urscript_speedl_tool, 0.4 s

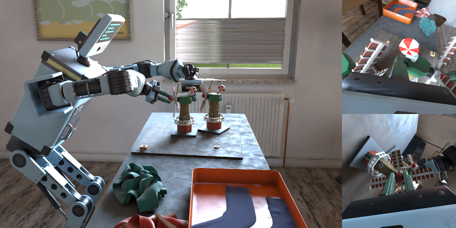R -14 376 1732, 85 45 28, 14 -70 70, 23. L 118 373 1721, 7 55 -83, -100 0 -8, 0. Base. Camera 573, 0 26 97, 100 1 0

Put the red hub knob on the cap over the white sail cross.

speedl(in_tool([-0.010, -0.001, 0.011, 0.00, 0.00, 0.00]), a=5) # right
rq_move(255) # right
speedl(in_tool([0.000, 0.000, 0.000, 0.00, 0.00, 0.00]), a=5) # left
rq_move(254) # left
set_base([0.000, 0.000, 0.000])
